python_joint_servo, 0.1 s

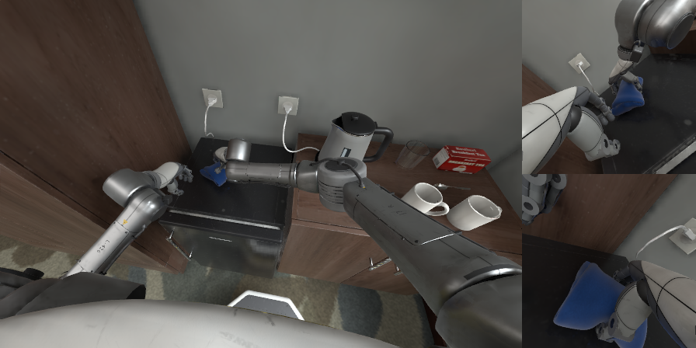R joints 67 -3 -90 57 40 -36 49, 636 266 745, 3 4 -100, 66 75 5, 52, tips 12 10 133, 25 80 135, 7 78 136, -11 80 132. L joints -11 38 -9 134 17 -66 25, 479 356 828, 17 -2 -99, -98 9 -17, 36, tips 14 -25 134, 25 -77 135, 6 -77 136, -11 -77 131. Torso joints 723. Base. Head 10 52. Camera 129 16 1414, 60 10 -79, 17 -99 0
right.servo_j([1.168, -0.044, -1.566, 0.998, 0.697, -0.626, 0.850])
right.gripper.move(0.052)
right.move_thumb(0.012, 0.010, 0.133)
right.move_index(0.025, 0.080, 0.135)
right.move_middle(0.007, 0.078, 0.136)
right.move_ring(-0.011, 0.080, 0.132)
left.servo_j([-0.199, 0.659, -0.162, 2.335, 0.302, -1.156, 0.444])
left.gripper.move(0.036)
left.move_thumb(0.014, -0.025, 0.134)
left.move_index(0.025, -0.077, 0.135)
left.move_middle(0.006, -0.077, 0.136)
left.move_ring(-0.011, -0.077, 0.131)
torso.move(0.723)
base.move(0.000, 0.000, 0.000)
head.move(0.171, 0.908)

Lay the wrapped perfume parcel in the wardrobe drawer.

right.servo_j([1.231, -0.003, -1.603, 1.077, 0.722, -0.642, 0.916])
right.gripper.move(0.037)
right.move_thumb(0.013, 0.032, 0.131)
right.move_index(0.024, 0.067, 0.133)
right.move_middle(0.007, 0.068, 0.133)
right.move_ring(-0.011, 0.075, 0.131)
left.servo_j([-0.199, 0.658, -0.164, 2.334, 0.300, -1.155, 0.444])
left.move_ring(-0.011, -0.077, 0.132)
